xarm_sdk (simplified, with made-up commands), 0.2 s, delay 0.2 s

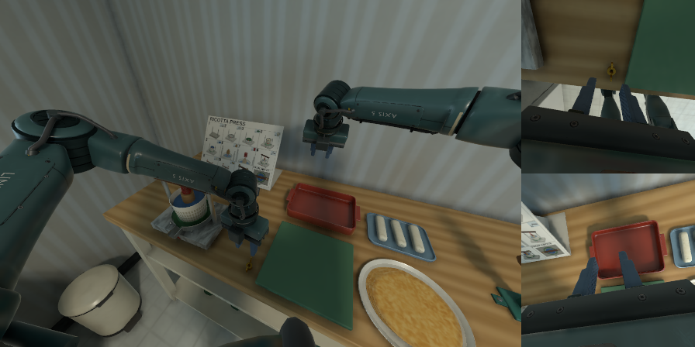R 642 -93 1131, 50 -10 -86, -21 -98 -1, 34. L 386 100 958, 1 1 -100, -34 -94 -1, 38. Base. Head 10 34. Camera 117 14 1393, 81 14 -56, 17 -99 0
right.set_servo_cartesian([641.8, -93.1, 1131.4, -179.5, -30.3, -12.3])
right.set_gripper_position(262)
left.set_servo_cartesian([385.9, 99.9, 958.4, -179.4, -0.2, -20.1])
left.set_gripper_position(293)
base.move(0.0, 0.0, 0.0)
head.move(9.6, 34.4)

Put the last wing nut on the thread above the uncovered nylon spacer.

right.set_servo_cartesian([641.7, -92.8, 1131.7, -179.5, -30.3, -12.3])
left.set_servo_cartesian([384.2, 95.5, 931.1, -179.4, -0.2, -20.6])
